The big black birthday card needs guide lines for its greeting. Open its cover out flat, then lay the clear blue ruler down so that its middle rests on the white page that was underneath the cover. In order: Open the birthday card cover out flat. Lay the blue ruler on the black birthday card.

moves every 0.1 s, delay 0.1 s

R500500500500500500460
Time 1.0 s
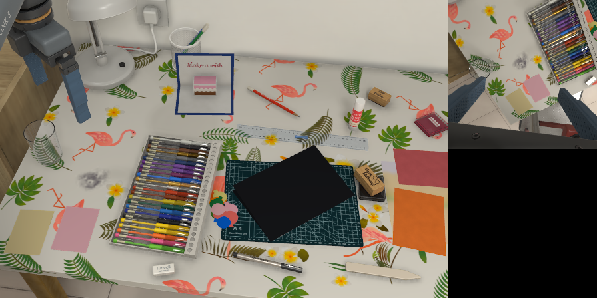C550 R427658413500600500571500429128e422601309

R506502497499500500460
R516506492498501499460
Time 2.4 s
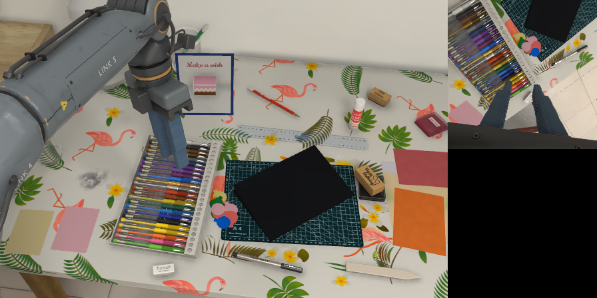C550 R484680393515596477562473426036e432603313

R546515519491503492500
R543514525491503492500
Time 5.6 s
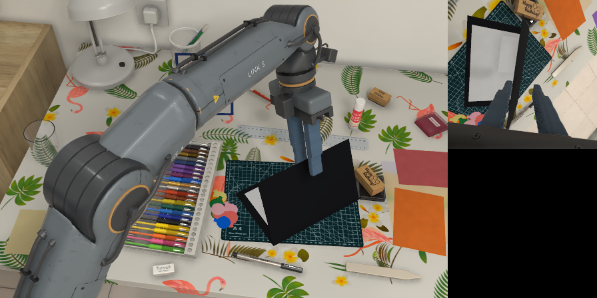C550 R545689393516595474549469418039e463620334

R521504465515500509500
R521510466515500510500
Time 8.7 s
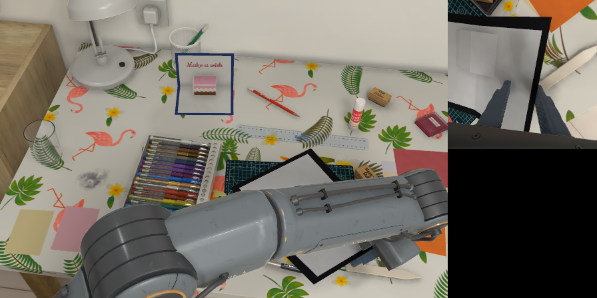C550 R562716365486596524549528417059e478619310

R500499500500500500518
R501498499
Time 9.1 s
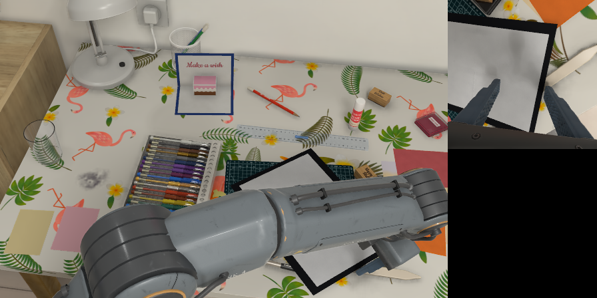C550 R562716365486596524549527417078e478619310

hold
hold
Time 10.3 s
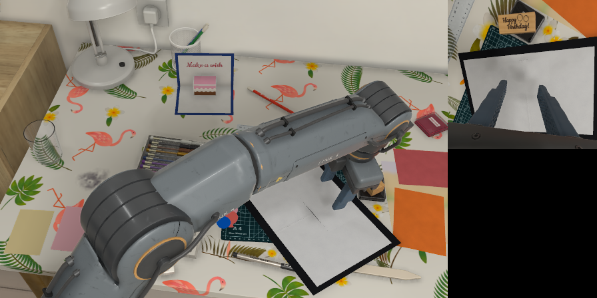C550 R556708399494599514522514403038e476624328

R490500549496511499500
R491501549496511499500
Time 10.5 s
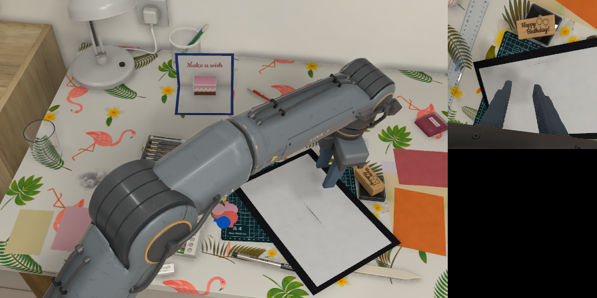C550 R554708410496599510513511401024e477629335

R491501549497511499500
R491505548497511499500
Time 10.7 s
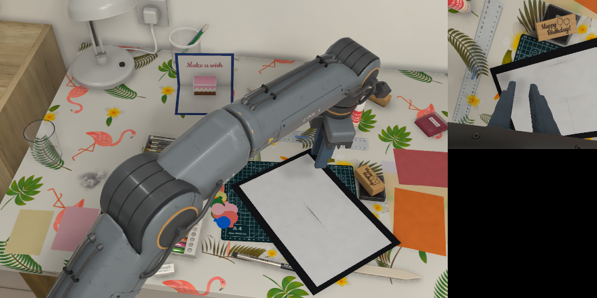C550 R552708421497600508505508400024e478636343

R492509545496511498500
R493516540496510499500
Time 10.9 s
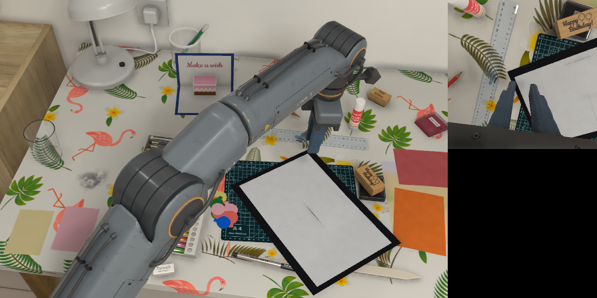C550 R550710432499600504496504400024e479645351

R493520534497509499500
R496521525498507499500
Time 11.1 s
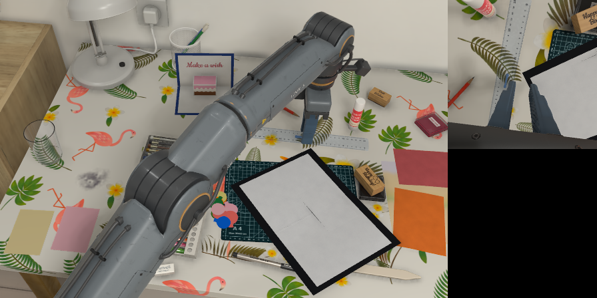C550 R549714439500600501489501401024e481656359

R497517515499504500500
R499510507499502500500
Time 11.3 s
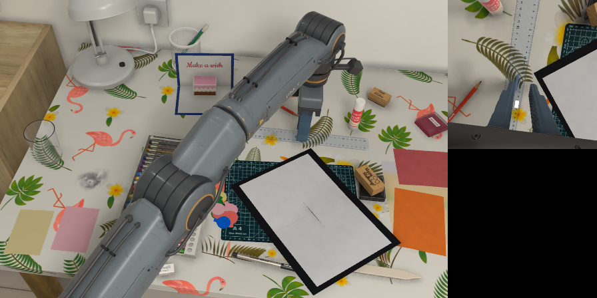C550 R548718443500600500485500401024e482663362

hold
hold
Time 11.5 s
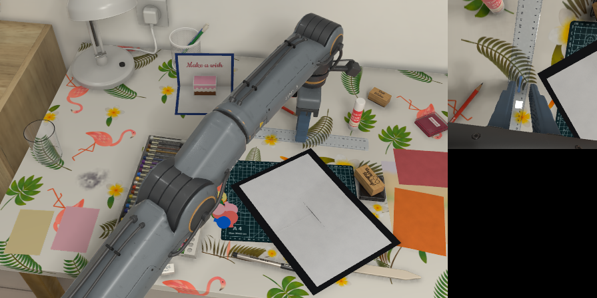C550 R548719444500600499485499401024e482666363

hold
hold
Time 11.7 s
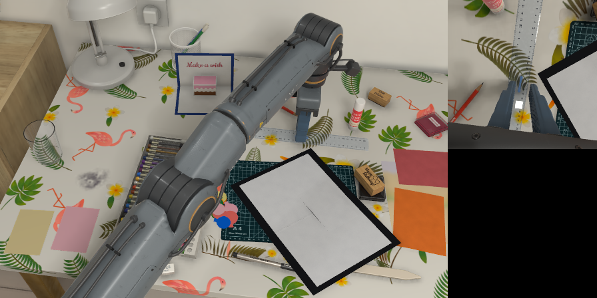C550 R548719443500600500485500401024e482666363

hold
R500503502
R500506504
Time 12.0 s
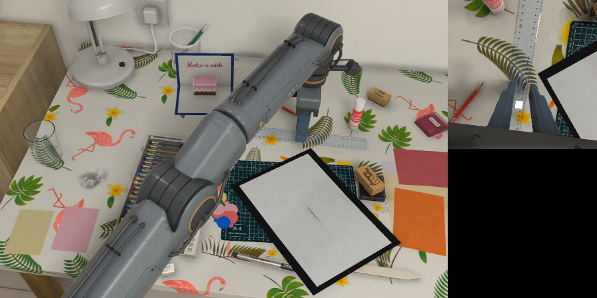C550 R548719444500600500485500401024e482666364

R500507503
R500504501
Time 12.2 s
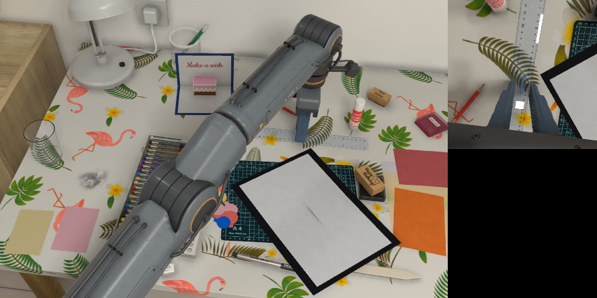C550 R548721445500600500485500401024e482668364

R500502500
R500503500
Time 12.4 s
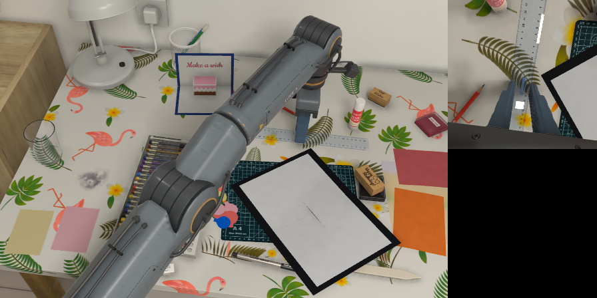C550 R548722445500600500485500401024e482668364

R500501500501500500500
hold
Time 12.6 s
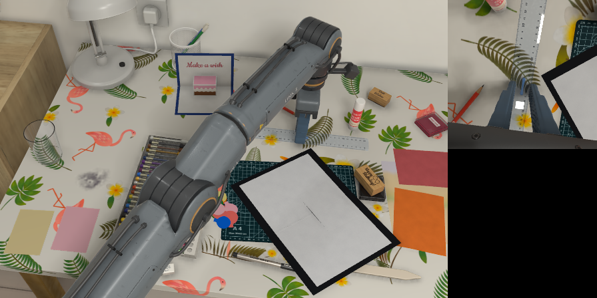C550 R548722445500600500485500401024e482666364

hold
R500500500500500500476
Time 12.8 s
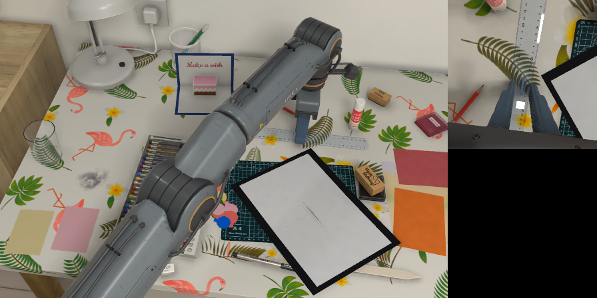C550 R548722445500600500485500401024e482666363

hold
hold
hold
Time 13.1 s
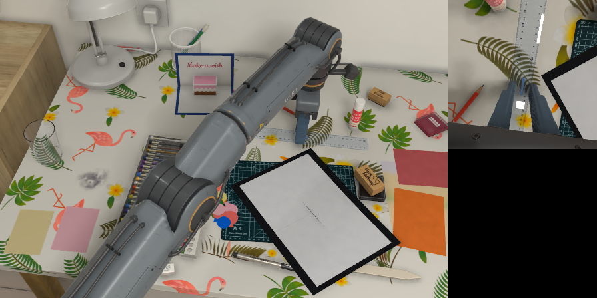C550 R548722445500600500485500401018e482666363

hold
hold
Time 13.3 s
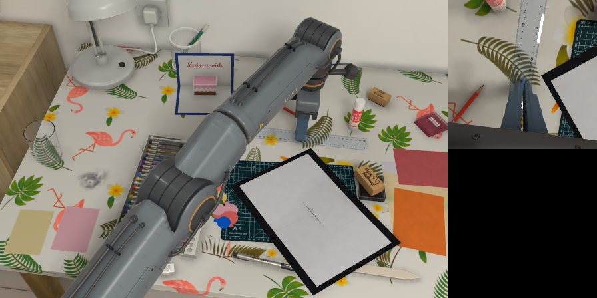C550 R548722445500600500485500401003e482666363

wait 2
R498488496500499500500
R496476491500497500500
